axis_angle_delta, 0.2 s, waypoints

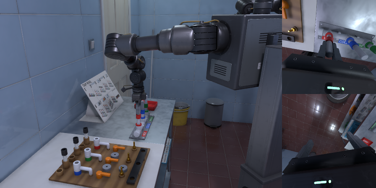R 445 -282 450, 0 0 -100, 0 100 0, 110. L 482 361 156, 0 0 -100, 82 -58 0, 19. Camera -646 788 682, 88 -35 -33, -37 -93 -1

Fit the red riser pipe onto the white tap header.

right position: 0.0 0.0 0.1; rotation: 0.03 0.02 -1.00 0.2
left position: 0.0 0.0 -0.6; rotation: -0.12 -0.28 0.95 0.4; gripper: 0.0
